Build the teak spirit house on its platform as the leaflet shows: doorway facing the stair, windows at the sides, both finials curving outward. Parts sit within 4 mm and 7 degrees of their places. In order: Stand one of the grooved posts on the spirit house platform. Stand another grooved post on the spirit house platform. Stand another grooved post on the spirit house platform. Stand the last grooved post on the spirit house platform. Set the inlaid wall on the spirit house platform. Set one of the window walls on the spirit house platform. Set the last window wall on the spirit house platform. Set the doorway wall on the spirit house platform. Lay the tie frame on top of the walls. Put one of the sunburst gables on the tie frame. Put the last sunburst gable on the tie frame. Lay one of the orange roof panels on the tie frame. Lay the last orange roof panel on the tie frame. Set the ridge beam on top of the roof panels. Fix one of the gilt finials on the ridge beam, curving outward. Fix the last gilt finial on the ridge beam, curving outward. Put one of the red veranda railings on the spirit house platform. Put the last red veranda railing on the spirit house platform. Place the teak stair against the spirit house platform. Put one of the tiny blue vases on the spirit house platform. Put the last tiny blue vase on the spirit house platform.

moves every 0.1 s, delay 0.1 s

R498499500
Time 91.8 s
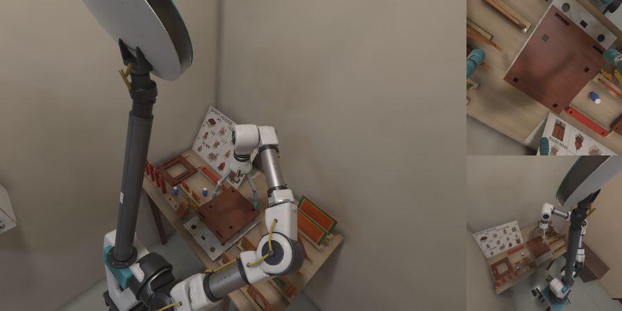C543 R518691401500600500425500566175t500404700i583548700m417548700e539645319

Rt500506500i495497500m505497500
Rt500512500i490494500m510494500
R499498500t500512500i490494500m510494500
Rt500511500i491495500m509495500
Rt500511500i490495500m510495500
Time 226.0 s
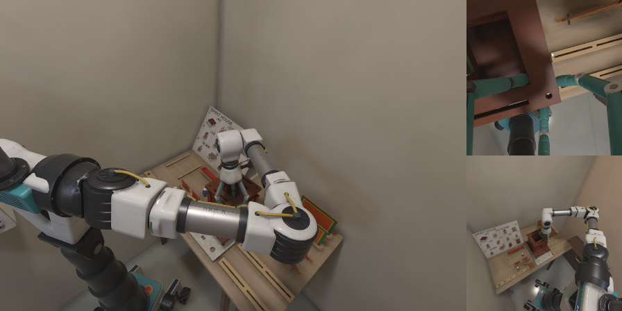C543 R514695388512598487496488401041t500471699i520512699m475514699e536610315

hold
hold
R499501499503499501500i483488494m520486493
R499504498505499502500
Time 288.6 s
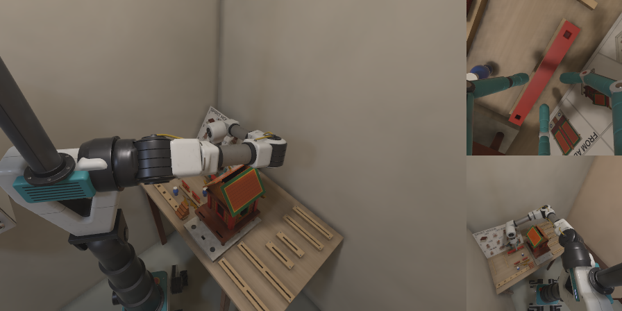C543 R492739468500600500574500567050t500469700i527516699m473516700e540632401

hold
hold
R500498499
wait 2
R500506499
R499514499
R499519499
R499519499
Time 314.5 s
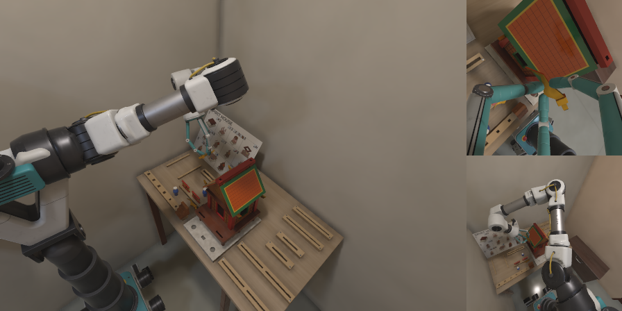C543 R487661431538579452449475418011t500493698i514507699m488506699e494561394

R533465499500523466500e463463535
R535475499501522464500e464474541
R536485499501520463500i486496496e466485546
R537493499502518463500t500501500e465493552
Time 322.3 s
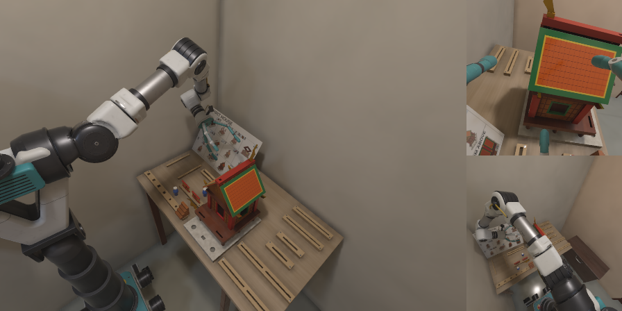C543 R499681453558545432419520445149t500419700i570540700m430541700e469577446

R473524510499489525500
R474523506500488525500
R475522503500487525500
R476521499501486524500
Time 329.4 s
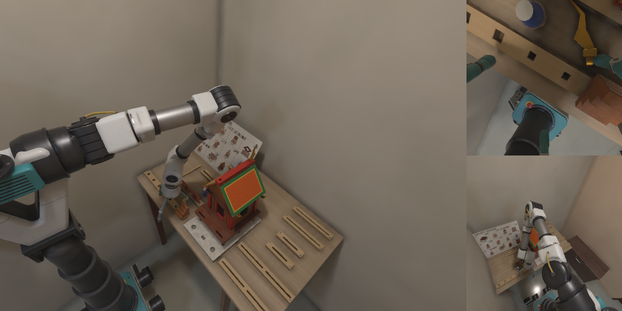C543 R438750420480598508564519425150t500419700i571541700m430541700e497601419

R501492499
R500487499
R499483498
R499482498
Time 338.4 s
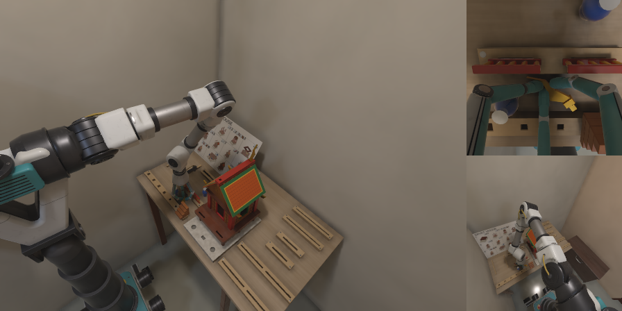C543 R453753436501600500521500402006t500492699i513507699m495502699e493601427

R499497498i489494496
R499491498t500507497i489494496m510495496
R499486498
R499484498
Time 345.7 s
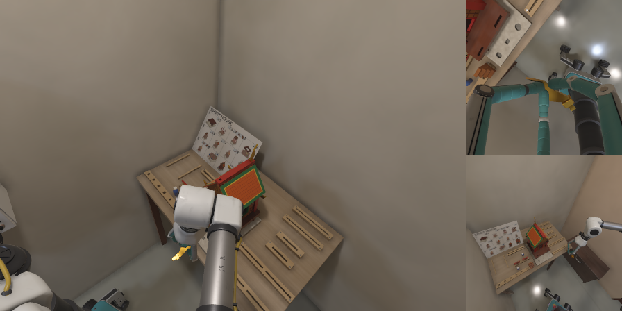C543 R477673339483596521448509415004t500494698i512506699m495502699e489596236

R488481538527470507500
R491483538529471506500
R495484537530473504500
R499485536531474503500
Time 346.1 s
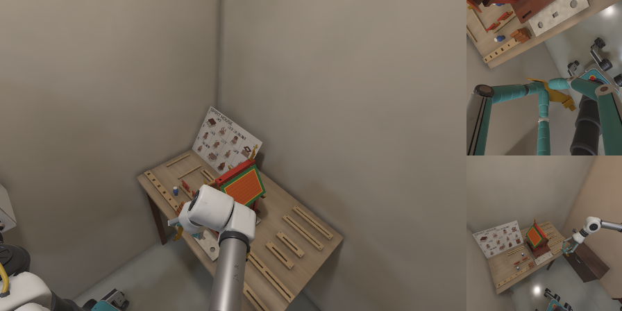C543 R473666353466585540477534409004t500494698i512506699m495502699e489598236

R503484535532475501500
R507485534533477500500
R511485534534478499500
R516486533536480498500
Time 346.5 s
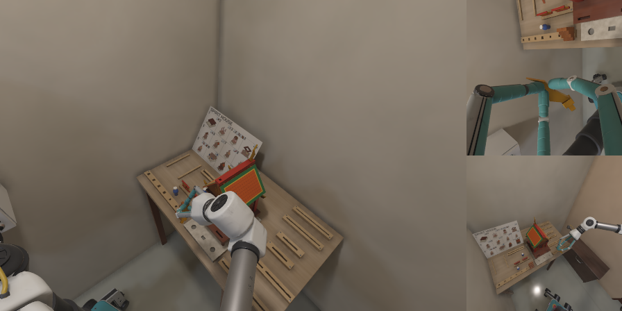C543 R475660366452567557500565424004t500494698i512506699m495502699e491601238

R520486532537482497500
R525486531538484496500
R528486531538486495500
R530486531539488494500i490494496
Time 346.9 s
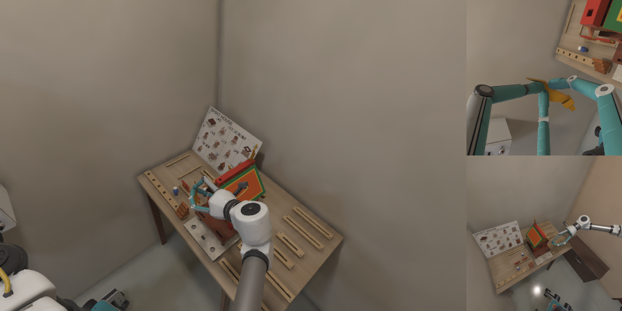C543 R482654377441542569516590459004t500494698i512506699m495502699e494607244

R531487531539491493500
R531488530540493493500
R530489529538495493500
R524495524532497494500
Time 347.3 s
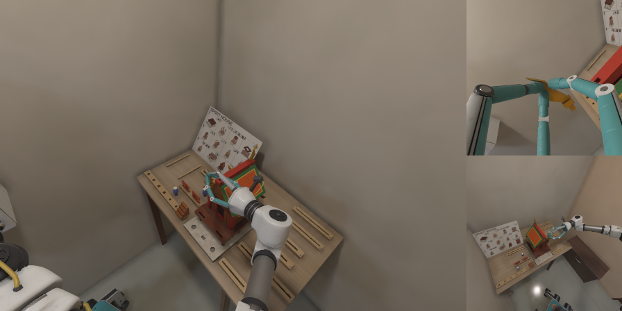C543 R493649388436515575527596503004t500494698i512506699m495502699e499613255

R516500518523499495500
R508502510514500497500
hold
R499499500i490495496
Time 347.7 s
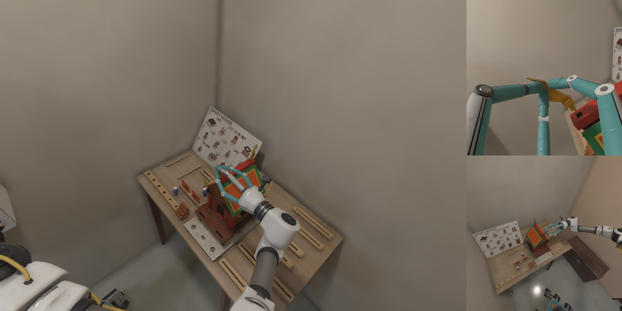C543 R498648392435503576531592523004t500494698i512506699m495502699e500618262

hold
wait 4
R498498498
hold
hold
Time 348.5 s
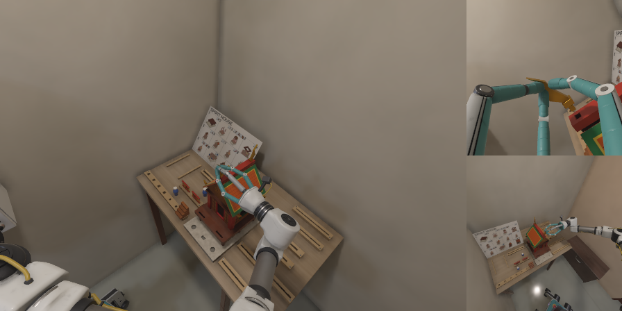C543 R498649392436502576531592523003t500494698i512506699m495502699e500618262

hold
hold
R496502499500501499500
R495505499501502499500
R495507499
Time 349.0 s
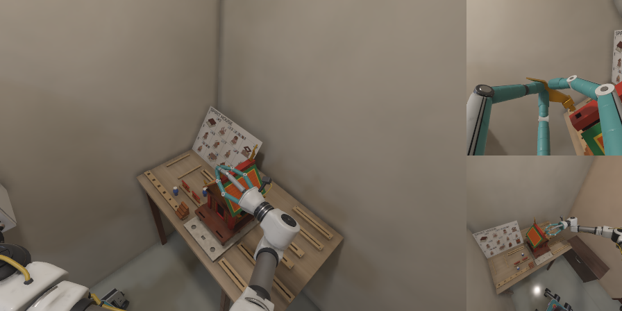C543 R498649392436503577532592523003t500494698i512506699m495502699e500618261

R497507499
hold
hold
hold
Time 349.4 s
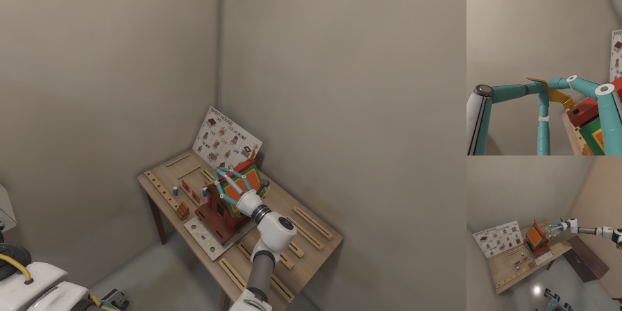C543 R498651392437502578532592524003t500494698i512506699m495502699e500618261

hold
R498499500
R498501500500501500500
R498503500
R498505500
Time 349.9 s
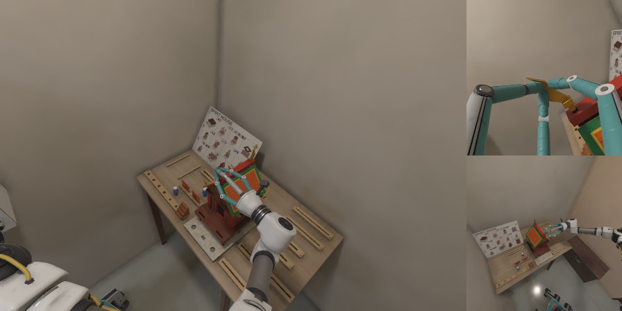C543 R498652392437502578532592523003t500494698i512506699m495502699e500618261

R498505500
R498505500
R498505499
R498505499
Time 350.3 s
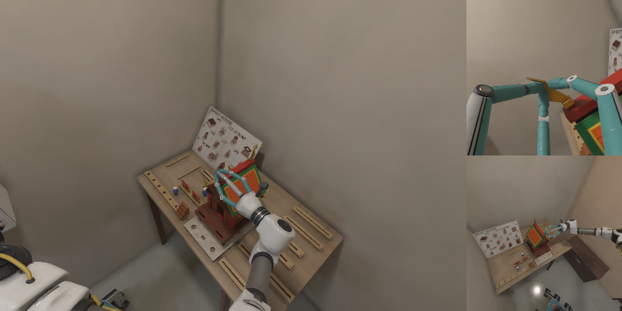C543 R498654392438502578532592523003t500494698i512506699m495502699e500619262

R498505499
hold
hold
hold
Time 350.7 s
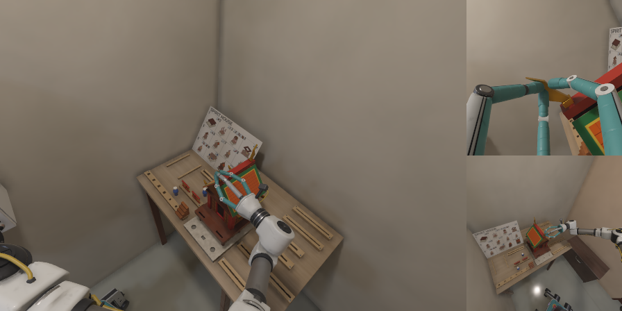C543 R498656392438502578532592523003t500494698i512506699m496501699e500620262

Rt500505498i492497497m507497497
Rt500502499i497499499m502499499
Rt500499500i500501500m499500500
Rt500499500i501501500m499501500
Rt500498500i501501500m498502500
Rt500498500i502501500m498502500
Rt500494500i505503500m493505500
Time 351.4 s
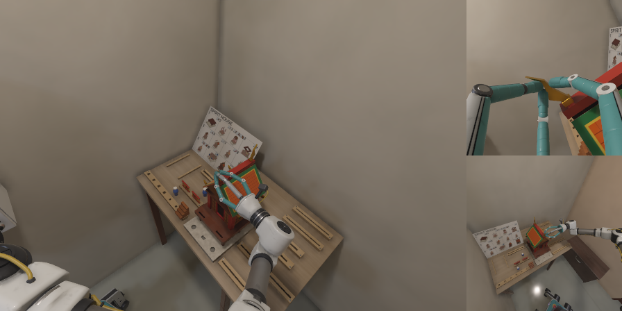C543 R498656392438502578532592523009t500491699i515507699m493502699e500620262

Rt500493500i505504500m490508500
Rt500494500i503503500m492506500
Rt500496501i500501500m496503501
R499498498i497499500
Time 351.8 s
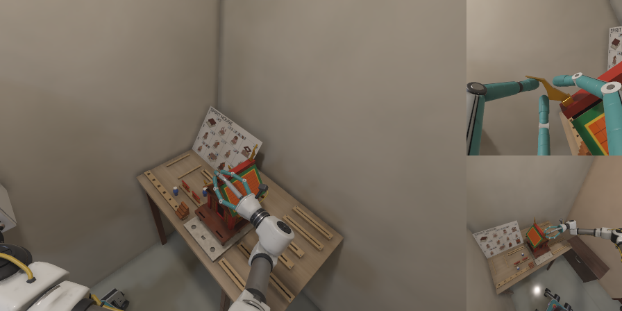C543 R498656392438502578532592523025t500484699i519510699m484509699e500620262

R503498493
R508498488
R512498484m501500500
R511498484
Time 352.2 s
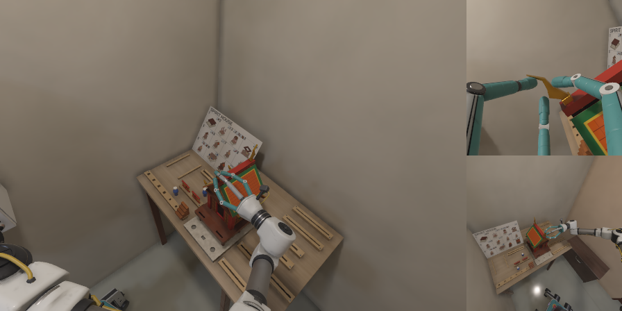C543 R499656390438502578532592523024t500482700i516509699m484509700e500619261

R508498489
R503498494
hold
hold
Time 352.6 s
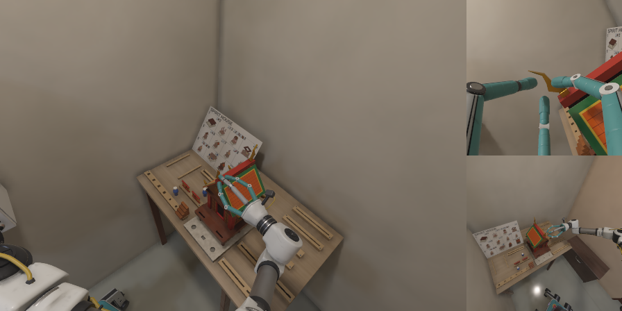C543 R502656386438502578532592523024t500482700i516509699m485509700e499619260

hold
R506499489t500499500i501501500m499500500
R515499478500500499500
R520503462498499496500
R520508450497498493500
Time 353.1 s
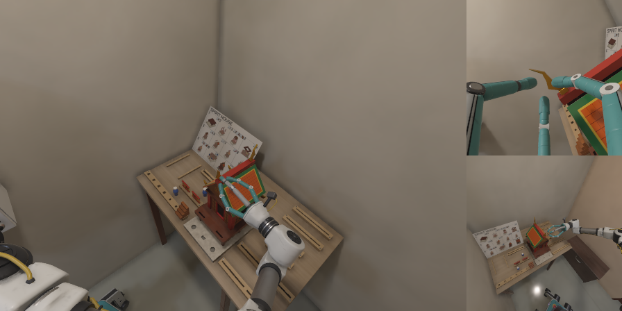C543 R505656382438503578533592523025t500481700i517510699m484509700e499617257

R517513442496496490500
R514517438495495488500
R511520438492495487500
R507524440489496486500
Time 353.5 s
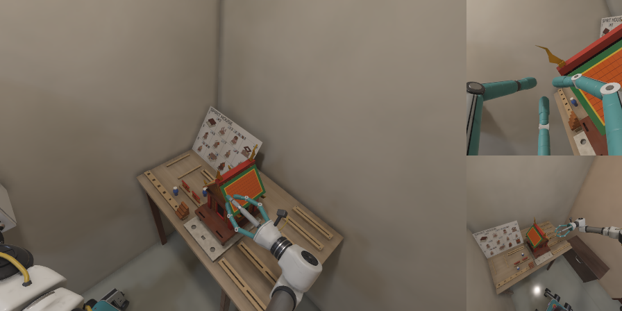C543 R511662363436514575542589520026t500481700i517510699m484509700e497612249

R499526450485500487500
R490529463482504489500
R480528482480509492500e487482471
R473527499480514494500
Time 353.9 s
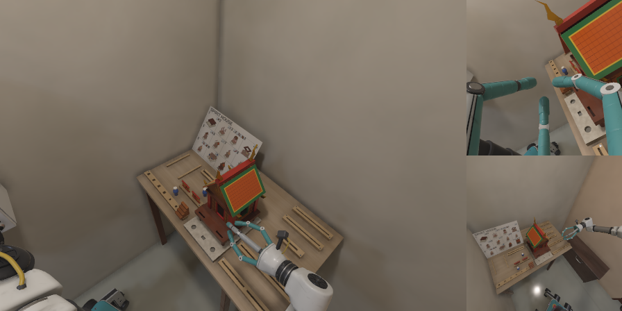C543 R510674347441538571554584500026t500481700i517510699m484509700e492604240

R467525514481518497500
R463523524482522499500
R461522532484525500500
R459520537487527501500
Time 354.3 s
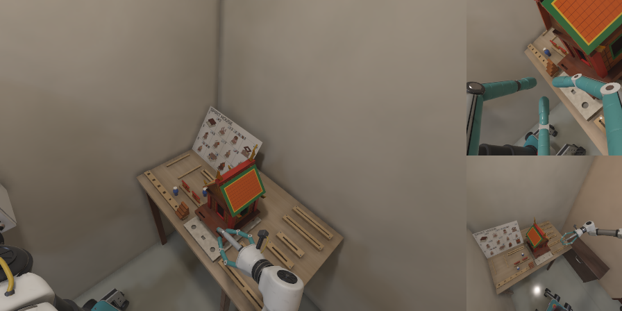C543 R501683352456553573553581474026t500481700i517510699m484509700e488599234

R458520540489528502500
R458520541491529503500
R458520542493529503500
R458520542495530503500
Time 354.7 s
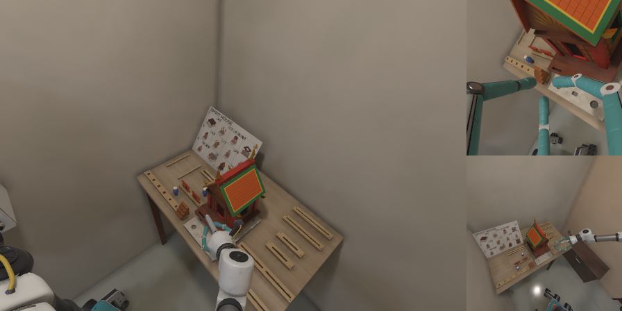C543 R490691366478561576538577449026t500481700i517510699m484509700e490600237

R458521542497530504500
R459521542499530504500
R459520543502530504500
R459520544504530503500e513562561
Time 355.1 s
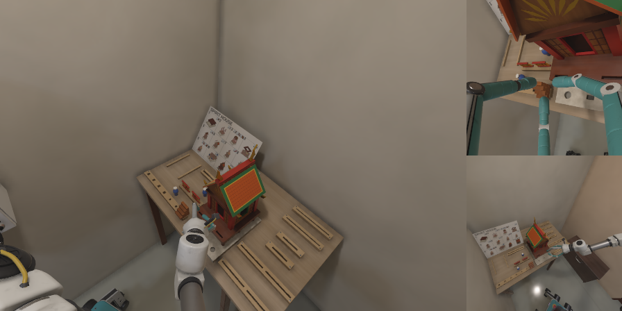C543 R477700383503563578511577437026t500481700i517510699m484509700e496614250

R458521544506530504500e506568571
R460521543506529504500
R465518537506525504500
R473515529504520504500
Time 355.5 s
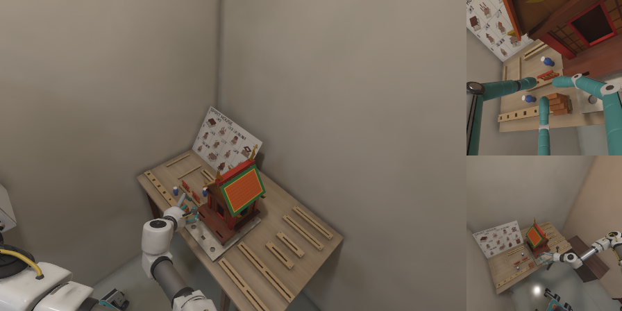C543 R467706397523559577490581442026t500481700i517510699m484509700e498637274

R483508518503513502500
hold
R497500502
R499499499500501500500
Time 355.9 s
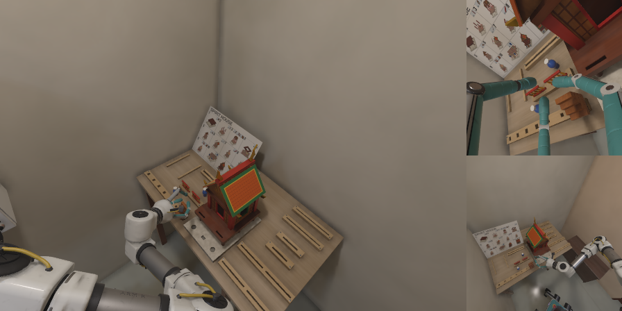C543 R463709403533557575480582447026t500481700i517510699m484509700e495646283

hold
hold
R491504511500505502500
R485509522500511505500
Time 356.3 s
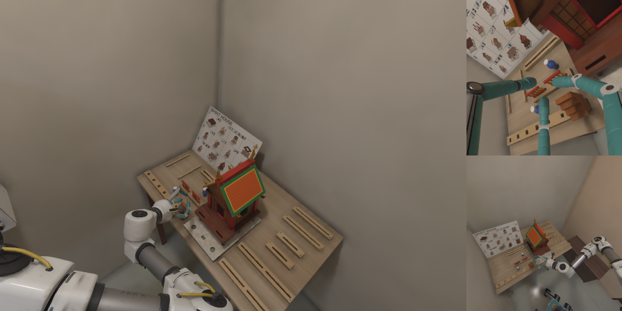C543 R462710403534557575478582447026t500481700i517510699m484509700e495647284

R481514536497517509500
R482516543493521511500
R488513542488519512500
R494510536485516513500
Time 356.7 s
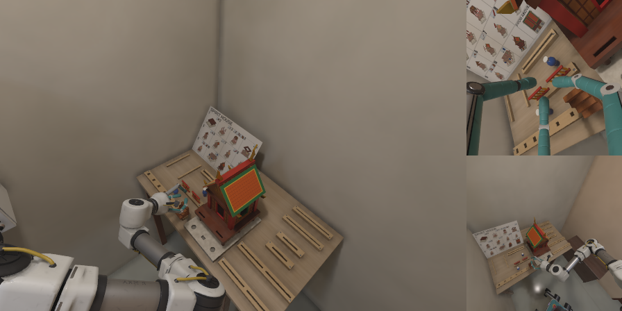C543 R459715414540564566461577449026t500481700i517510699m484509700e487657303

R501505528483511513500
R505503522482508513500
R509501519481505512500
R511500517480504512500
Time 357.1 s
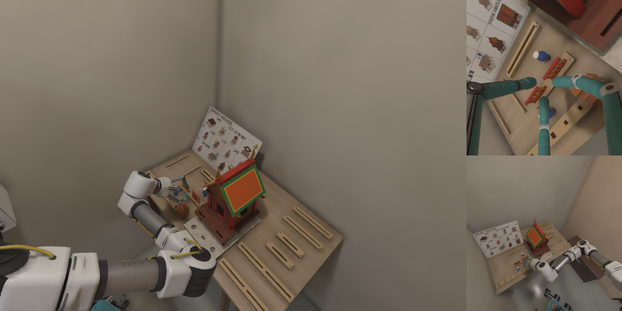C543 R460719422537580547443559443026t500481700i517510699m484509700e485655316

R511500516480503512500
R511500515480503512500
R511502515480503512500
R512503516480503512500
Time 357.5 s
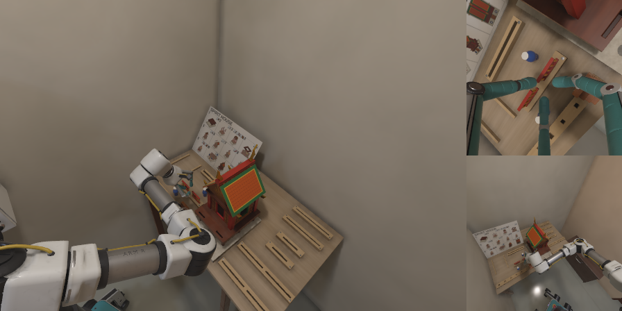C543 R464721427524594523433534434026t500481700i517510699m484509700e483650327

R512505516480504512500
R511509516481503512500
R509519514483503510500
R507530511486502508500
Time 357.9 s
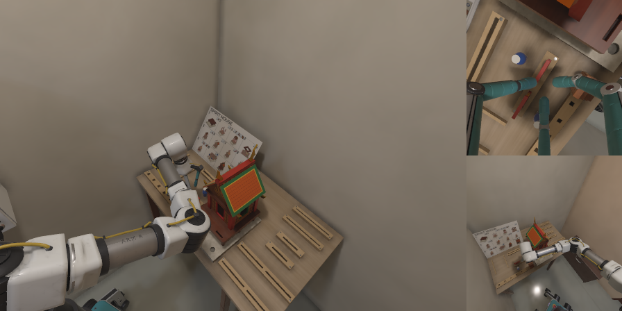C543 R467724431512599504428511432026t500481700i517510699m484509700e476646340

R504535506
R502532502496501502500
R500521499
hold
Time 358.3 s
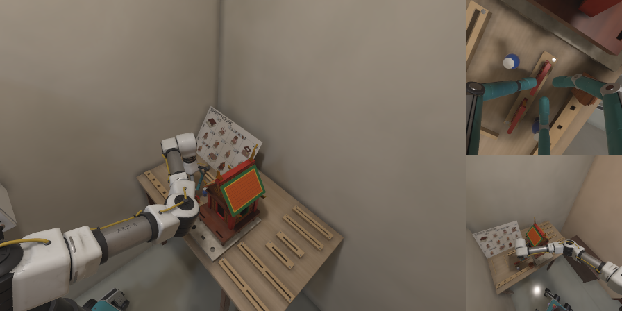C543 R468735432506600493426499432026t500481700i517510699m484509700e469648346

hold
R499500499
hold
hold
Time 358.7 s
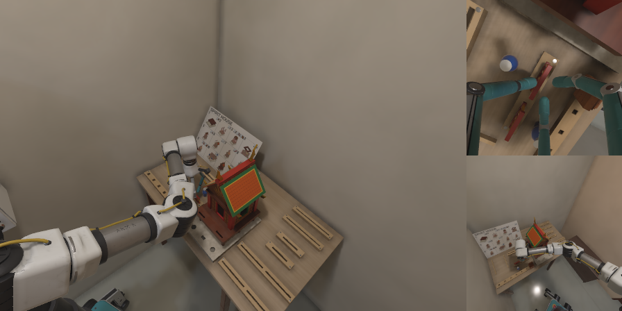C543 R469737432506600493426500433026t500481700i517510699m484509700e469649346

hold
hold
R499499500
hold
hold
R499498499
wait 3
